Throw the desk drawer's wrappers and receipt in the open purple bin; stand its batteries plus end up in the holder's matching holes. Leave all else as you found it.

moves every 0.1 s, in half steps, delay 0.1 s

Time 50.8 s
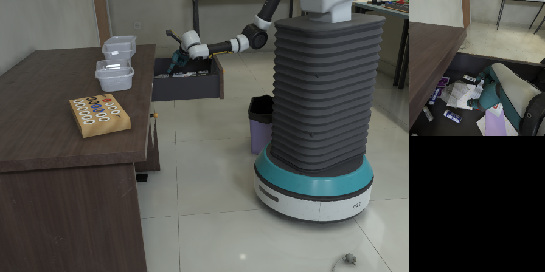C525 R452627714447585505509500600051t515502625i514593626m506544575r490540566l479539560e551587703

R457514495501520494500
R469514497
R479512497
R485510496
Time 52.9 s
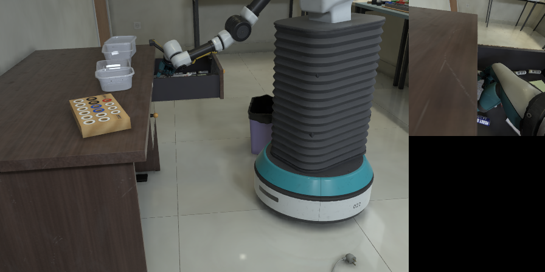C525 R441636712451586511520499598041t515508624i515583625m506544574r490540566l479539559e537577692

Rt500508500i501492500m500500498r500501498l500501498
Rt500512500i501488500m500500497r500500497l501500497
Rt500513499i501487499m500500497r500500497l501500497
Rm500500497r500500497l501500497
Rm500500497r500500497
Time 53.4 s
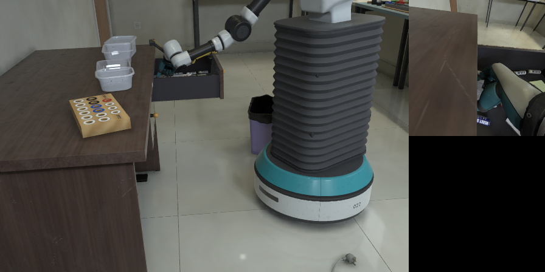C525 R441636712451586511520499598040t515508624i515582626m506544569r490540561l479539555e537577692

Rm500500497r500500497l500500498
Ri501487499m500500497r500500497l500500498
hold
Rm500500497r500501498l500501498
hold
Rm500500497r500501498
hold
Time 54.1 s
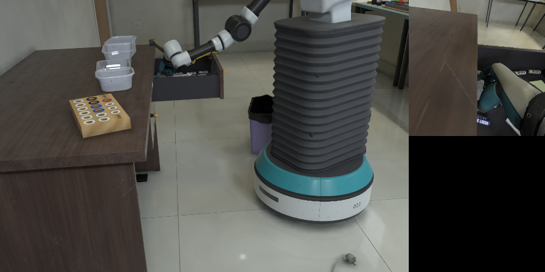C525 R441636712451586511520499598040t515508624i515582626m506544564r491541557l479540552e537577692

Rm500501498r499501499l500501499
hold
hold
Rr500502499l500501499
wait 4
R502490500
R502482500
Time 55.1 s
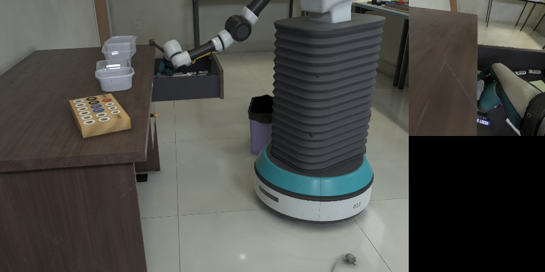C525 R441636712451587511520499598040t515508624i515582626m506545563r490543556l478542550e537577692

R502470500
R502462500t501511499i501490498
R502454500t500509499i500492498
R508454501500498500500t500508499i500493499
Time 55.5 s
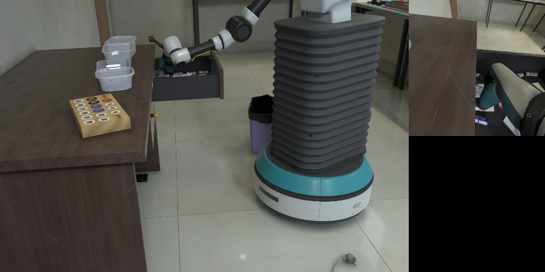C525 R441629712451586511520499598013t516526623i516563623m506545563r490543556l478542550e538578694

R529464504500492502500t500506500i500495500
R554480508501484506500t500505500i500495500
R572490509499478508500t500505499i500495499
R578492508499476508500t500506499i500494499
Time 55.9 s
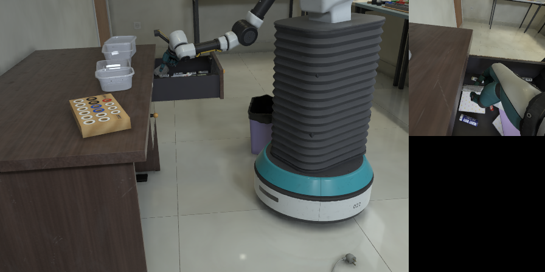C525 R451625714447585505509499600004t516533622i516558623m506545562r490543556l478542550e550586703

R578490508501474508500
R574492507501476508500t500503500i500496500
R549492505501484506500t500503500i500496500
R522496501t500504499
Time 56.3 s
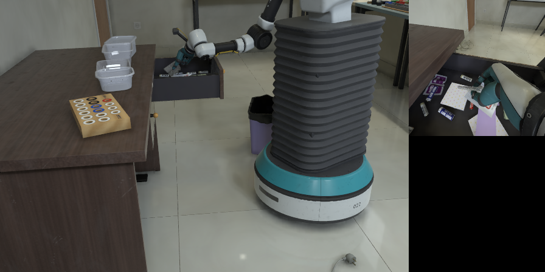C525 R463624715443582498496499600000t516537622i517553623m506545562r490543556l478542550e566592715

R504496499500498500500t500504499i500496499
Rt500504500i500496499
hold
Rt500504499i501495498
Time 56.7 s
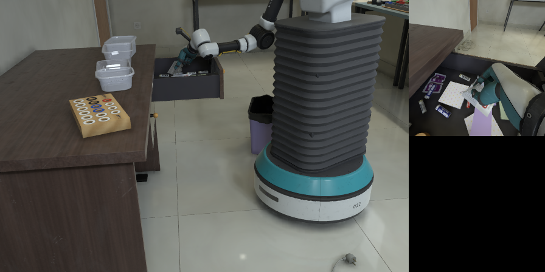C525 R462624714444583498495499600000t516539622i517553624m506545562r490543556l478542550e567592716

Rt500505499i501494498
hold
hold
Rt500505498i501493498
Rt500506498
R500498500
Ri501493497
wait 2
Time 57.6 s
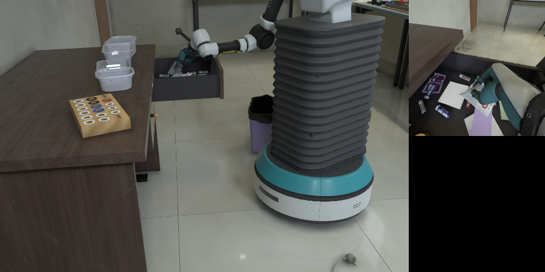C525 R462625715444583498495499600000t516538623i517552624m506545563r490543556l478542550e567592716

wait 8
R502472500
R504446501500502502500
R510418515503506508500
R523406531506512515500
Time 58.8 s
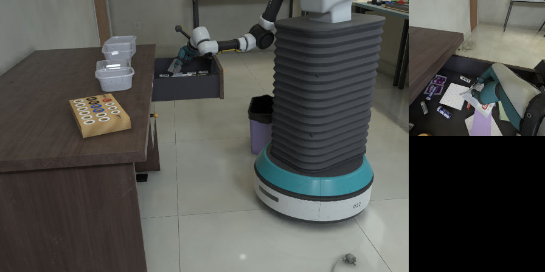C525 R462619715443582499496499600000t516538623i517552624m506545563r490543556l478542550e566591718

R537406553512520526500
R549420569515528532500
R559438582517532534500
R566452587519532529500
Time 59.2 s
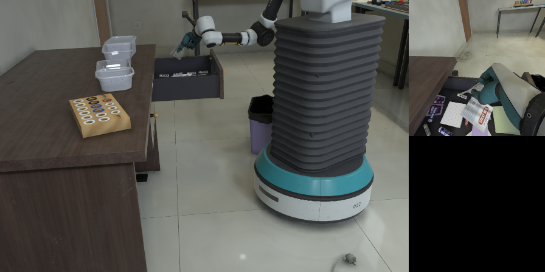C525 R471601729429569517514491599000t516538623i517552624m506545563r490543556l478542550e571588730

R573472592522532525500
R575488592523530519500
R577506591524528510500
R579514589523528505500
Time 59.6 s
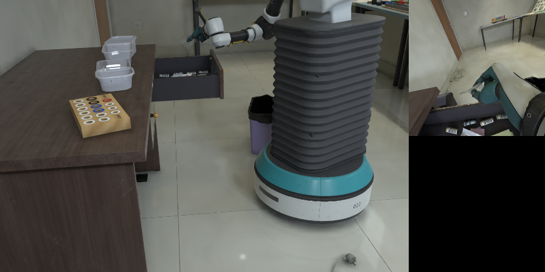C525 R483597745426556538533481593000t516538623i517552624m506545563r490543556l478542550e579582745

R580528585522526497500
R581538581521524491500
R580548573516522483500
R581554568513520480500
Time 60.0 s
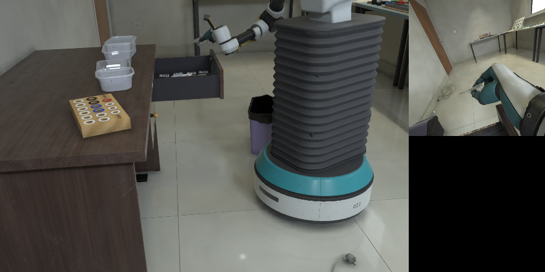C525 R499603762435551557546468582000t515538623i517552624m506545563r490543556l478542550e586577753

R580562560506518475500
R582568556502516473500
R581572550498514472500
R580576546495512470500
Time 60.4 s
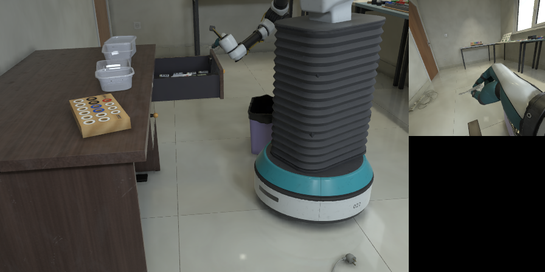C525 R515616775451558565549456575000t515538623i517552624m506545563r490543556l478542550e594574756

R579578542491512471500
R579578540488512474500
R581580540484512476500
R581580538482512476500
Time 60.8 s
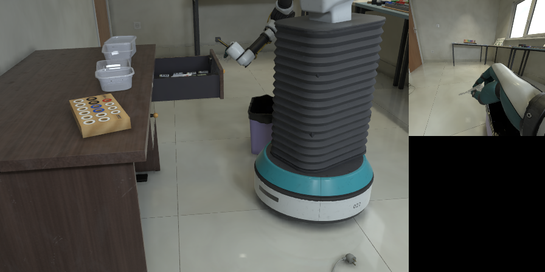C525 R533635785470571564546452575000t515538623i517552624m506545563r490543556l478542550e600574756

R582580534480510477500
R582580532478510475500
R582580532474510478500
R584582530472512478500
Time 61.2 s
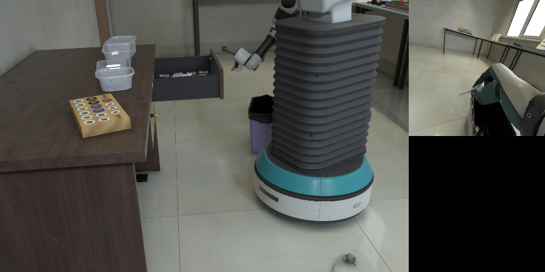C525 R547649790484581556544455578000t515538623i517552624m506545563r490543556l478542550e605573756

R585580527471512480500
R587580525469514483500
R587576525468514487500
R590578522466514489500
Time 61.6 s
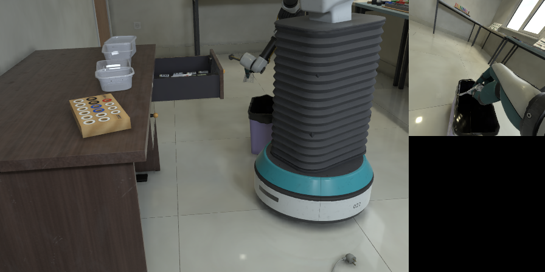C525 R565666795499592539546465582000t515538623i517552624m506545563r490543556l478542550e608573755

R592576520465516493500
R592574518464518500500
R592570516464522506500
R591568512465522509500
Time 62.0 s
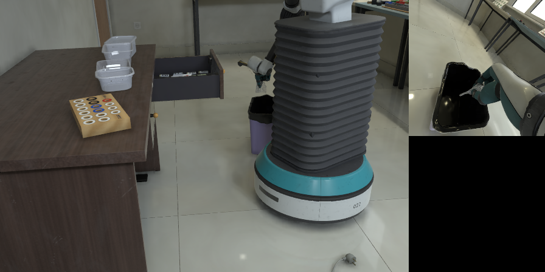C525 R583682799505599516555484582000t515538623i517552624m506545563r490543556l478542550e611573754

R568562506475518510500
R541554504485512506500
R514538500492506503500t501507498
R506522499
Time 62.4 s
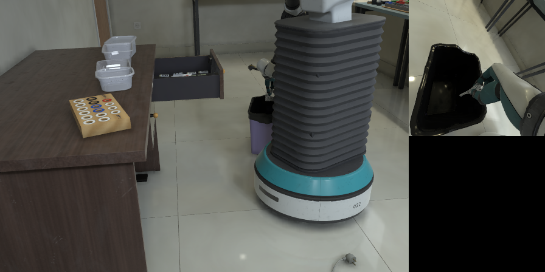C525 R595695800500600500564500577000t515538623i517552624m506545563r490543556l478542550e608579748

R502508498
R502500498502500500500
hold
hold
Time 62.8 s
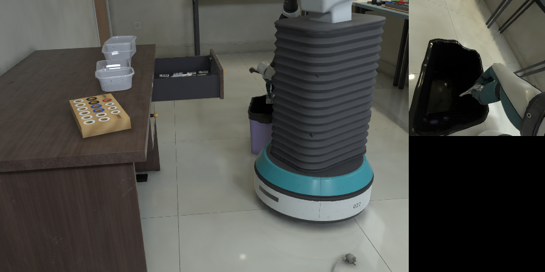C525 R595697800500600500564500577000t515539623i517552624m506545563r490543556l478542550e607580746

hold
hold
R498496498
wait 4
R502502500e498508498
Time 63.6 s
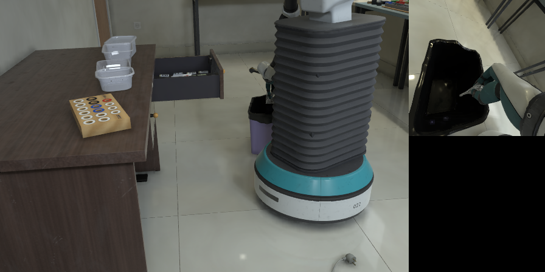C525 R595697800500600500564500577000t515539623i517552624m506545563r490543556l478542550e606580746

R504516499e496524499
R504534501e491542493
R504550499502500498500e479558483
R502550500e482558487
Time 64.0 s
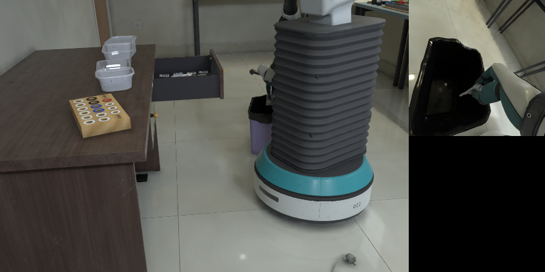C525 R596704800500600501564499577000t515539623i517552624m506545563r490543556l478542550e605587745

R500548498e487554492
R500544500e494548499
R500542498e494546501
R500542498e494546499
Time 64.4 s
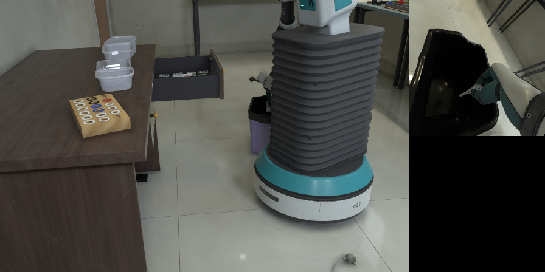C525 R596714800501600501564499577000t515539623i517552624m506545563r490543556l478542550e603597744

R498542498e494546499
R495538497498500502500e499540506
R493526495e506526515
R493510495
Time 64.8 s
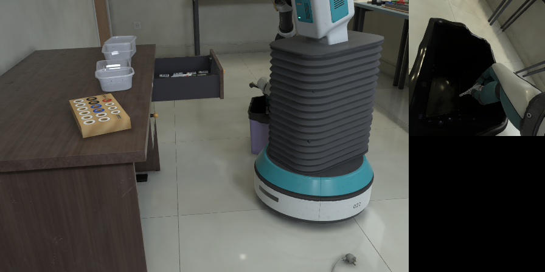C525 R595722800500600500564500577000t515539623i517552624m506545563r490543556l478542550e603604745

hold
hold
hold
hold
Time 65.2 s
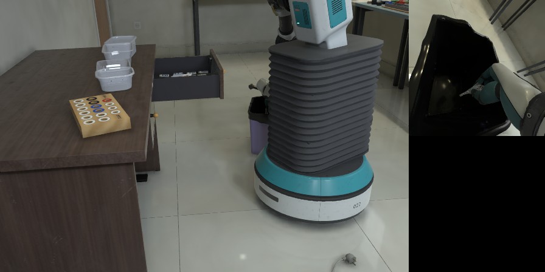C525 R594722799500600500564500577000t515539623i517552624m506545563r490543556l478542550e604604746

hold
R502496500t501503499i501497499m500500501r500499501l500499501
R502494500t500493501i499508501m500500502r500498503l501497503
Rt499483501i498519501m500499506r500496506l501498507
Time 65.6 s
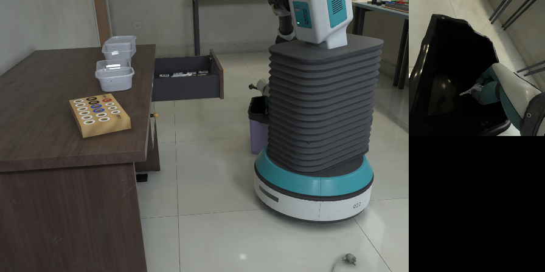C525 R595722799500600500564500577000t516535623i517556624m506545564r490542558l478540553e604604746

R500492500t499481501i498521501m500499510r500499506l501499507
Rr500500504l500500505
R500492500t500495500m500500505r500500502l500500502
Rr500500502l500500502
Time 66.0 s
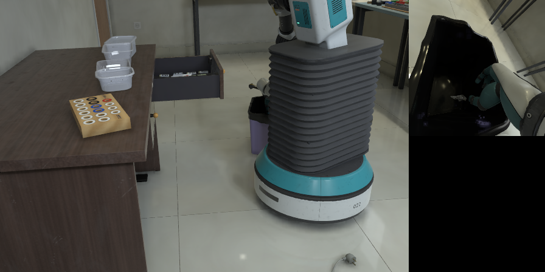C525 R595721800500600500564500577024t515520624i515574625m506544574r490540564l478539559e604604747

Rr500500502
Rr500500502
hold
hold
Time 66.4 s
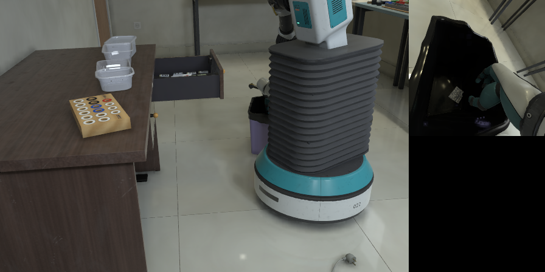C525 R595721800500600500564500577025t515519624i515574625m506544574r490540566l478539560e605603747

hold
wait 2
R498494500t500498500i500502500
R482486504498494488500t500486500i500514500
R461474513494486473500t500476500i500523500
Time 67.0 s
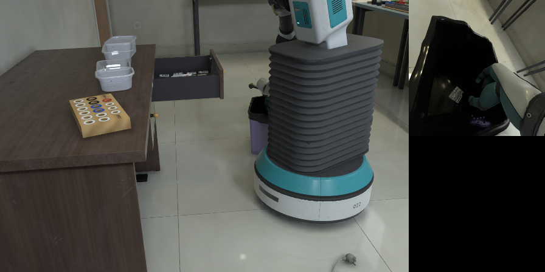C525 R594720800502600500563499577031t515515624i515579625m506544574r490540566l478539560e604603748

R431456515486478457500i500519500
R413440516479474446500
R396424508470472443500
R389418499463474447500
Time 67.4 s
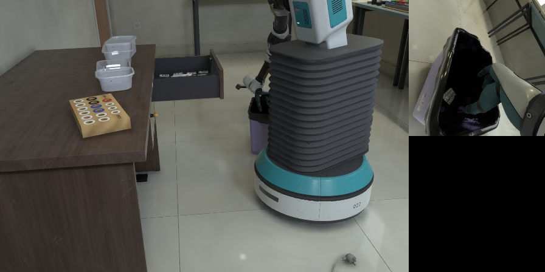C525 R577708802539591488546492589061t515495624i515598625m506544574r490540566l478539560e589602752

R388412489458478455500
R389410483454480462500
R388408477452480470500
R390408474448480477500
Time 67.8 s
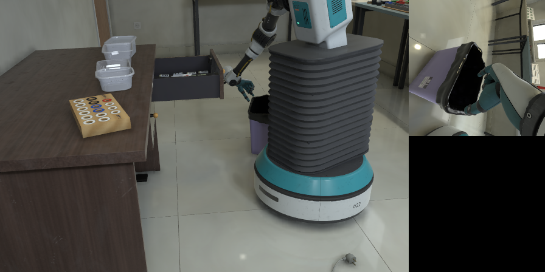C525 R558693799560575472534507594061t515495624i515598625m506544574r490540566l478539560e571597756

R391408470447480483500
R393406466446478489500
R394404462447476495500
R398404461447472499500
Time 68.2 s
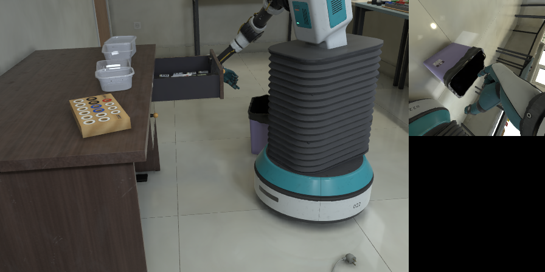C525 R537675792571557458523538590061t515495624i515598625m506544574r490540566l478539560e557589758

R397404457446468501500
R399404455446464505500
R401404451449460509500
R402404449451454511500
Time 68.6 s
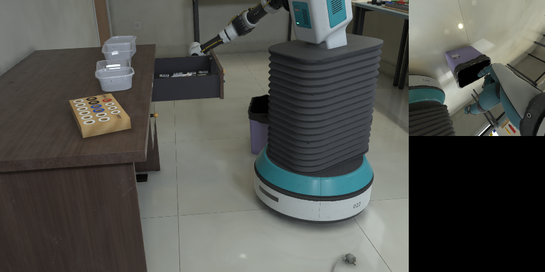C525 R515655783581543460498570571061t515495624i515598625m506544574r490540566l478539560e547581758

R406404444451450513500
R405402442454446516500
R410400444456444520500
R414400443459444522500
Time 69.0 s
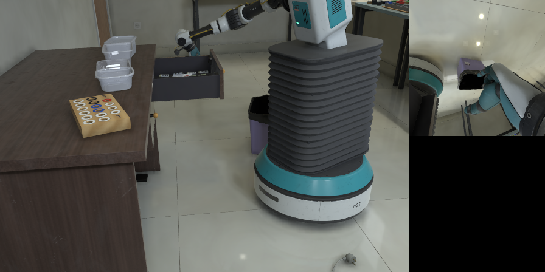C525 R496637773588543478468586540061t515495624i515598625m506544574r490540566l478539560e539574757

R416396443459442526500
R419394440459440528500
R428392441462440531500
R431390437462440533500
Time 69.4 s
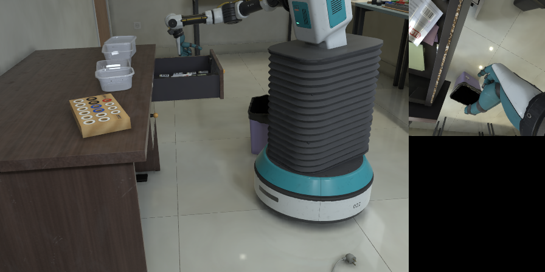C525 R479617762583556501444583500061t515495624i515598625m506544574r490540566l478539560e534567756

R441396433460438536500
R449408424456434534500
R464436412452432533500
R475470401448430531500
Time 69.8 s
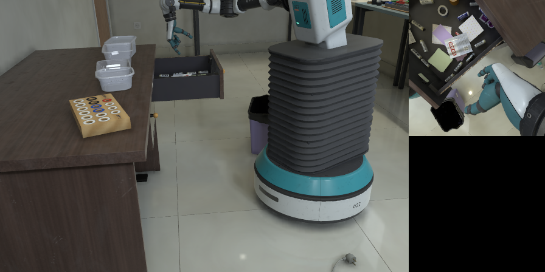C525 R469604750567573514437565457061t515495624i515598625m506544574r490540566l478539560e531560756

R486504393446430532500
R491532390445434530500
R496552394448444531500
R495564402450456531500
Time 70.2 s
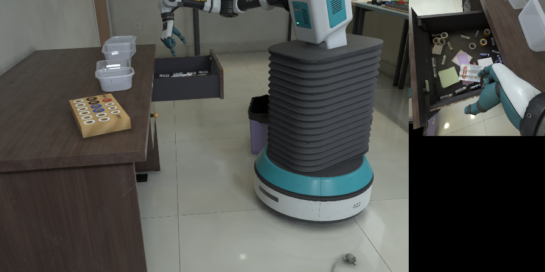C525 R465609729544589510457531415061t515495624i515598625m506544574r490540566l478539560e532562756

R496562422459470528500
R496558438467480525500
R496544458477488521500
R498528472484494516500
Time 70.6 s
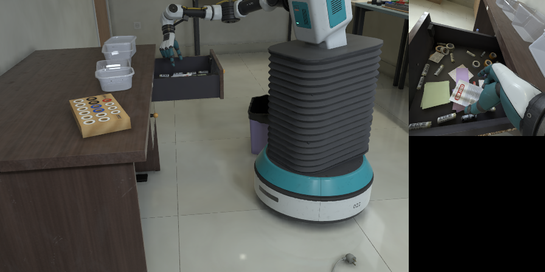C525 R463621715526596493470502405061t515495624i515598625m506544574r490540566l478539560e533568755

R500514486
hold
hold
hold
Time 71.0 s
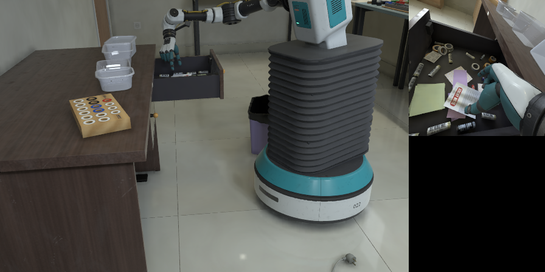C525 R462623714524597491470499405061t515495624i515598625m506544574r490540566l478539560e534569755

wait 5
R506496501
R508496501
hold
hold
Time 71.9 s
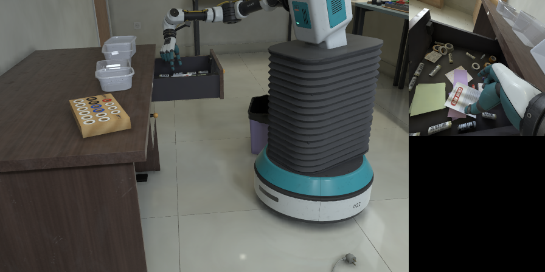C525 R463623714524597492470499405061t515495624i515598625m506544574r490540566l478539560e534568756

hold
R515518506
R526538511
R526546513498500500500
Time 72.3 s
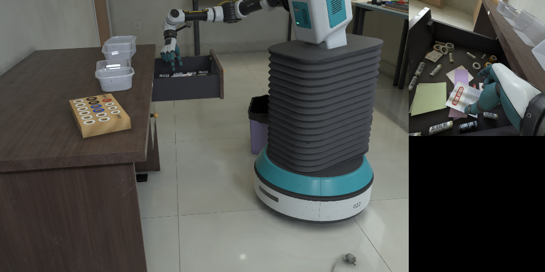C525 R465627715524597492470499405061t515495624i515598625m506544574r490540566l478539560e535567757

R517536508
R510530503
R508526501
R506516501
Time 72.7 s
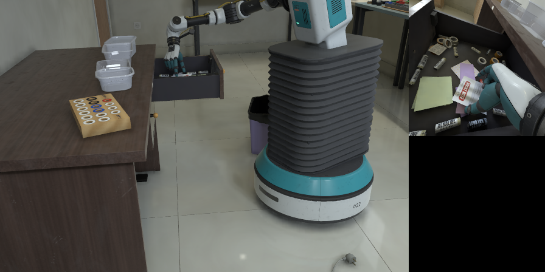C525 R467634716524597490470498405061t515495624i515598625m506544574r490540566l478539560e537570757

R504508501
R502502500
hold
R504496499
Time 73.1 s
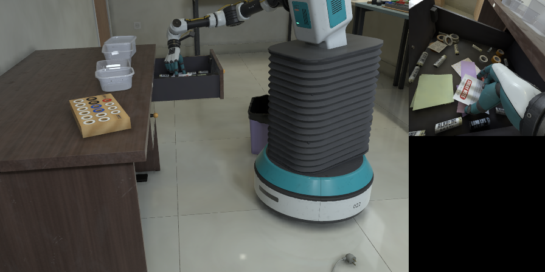C525 R467636716524597491470498405061t515495624i515598625m506544574r490540566l478539560e537572756

hold
hold
Rt500507500i500494500
hold
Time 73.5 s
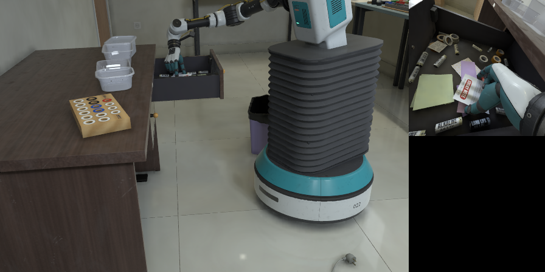C525 R467636716524597491470498405055t515499624i515594625m506544574r490540566l478539560e537572757

Rt500506500i500495500
Rt500506500i500495500
Rt500506500i500495500
Rt500506500i500495500
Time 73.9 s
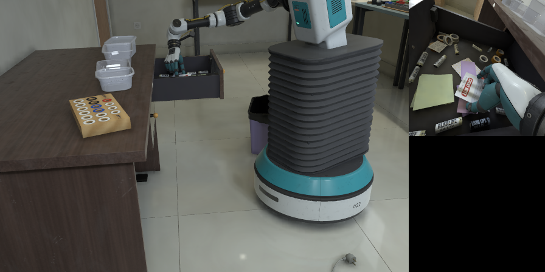C525 R467636716524597491470498405045t515506624i515588625m506544574r490540566l478539560e537572757

Rt500505500i500495500
Rt500505500i500495500
Rt500505500i500495500
Rt500504500i500495500
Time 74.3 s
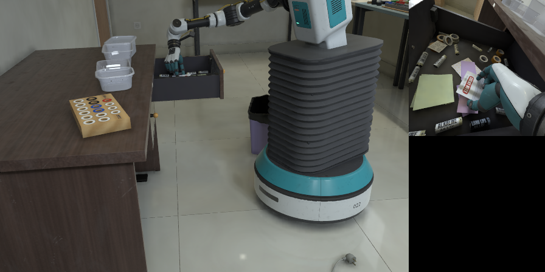C525 R467635716524597491470498405035t515512624i515582625m506544574r490540566l478539560e537572757

Rt500504500i500495500
Rt500503500i500495500
Rt500503500i500495500
Rt500504500i500495500
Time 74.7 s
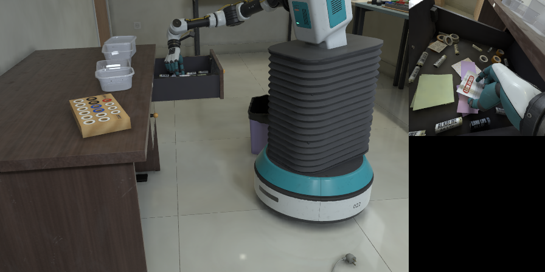C525 R467635716524597491470498405029t515515624i515576625m506544574r490540566l478539560e537572757

Rt500504500i500495500
Rt500504500i500495500
Rt500504500i500495500
Rt500504500i500495500
